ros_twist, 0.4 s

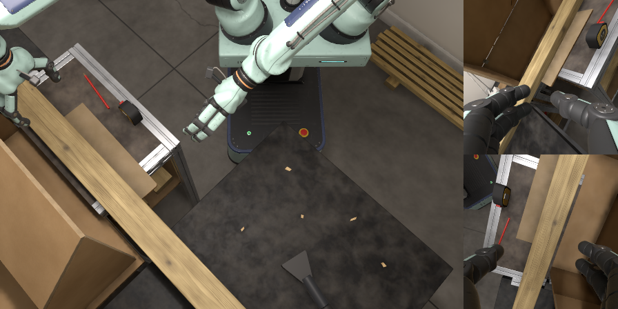R 457 -715 1200, 0 1 -100, 85 -52 0, 116, tips 0 -70 177, 15 68 178, -15 68 178. L 520 -309 1147, 40 -69 -60, -79 7 -60, 30, tips 0 27 177, 15 -25 178, -15 -25 178. Camera 961 -200 2164, -34 -1 -94, 0 100 -1

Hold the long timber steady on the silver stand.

right_twist: {linear: {x: 0.002, y: -0.039, z: -0.013}, angular: {x: -0.01, y: 0.01, z: -0.49}}
right_gripper: {position: 0.116}
right_thumb: {thumb_x: 0.000, thumb_y: 0.000, thumb_z: 0.000}
right_index: {index_x: 0.000, index_y: 0.000, index_z: 0.000}
right_middle: {middle_x: 0.000, middle_y: 0.000, middle_z: 0.000}
left_twist: {linear: {x: 0.026, y: -0.080, z: -0.039}, angular: {x: -0.06, y: -0.55, z: -0.30}}
left_gripper: {position: 0.030}
left_thumb: {thumb_x: 0.000, thumb_y: 0.000, thumb_z: 0.000}
left_index: {index_x: 0.000, index_y: 0.000, index_z: 0.000}
left_middle: {middle_x: 0.000, middle_y: 0.000, middle_z: 0.000}
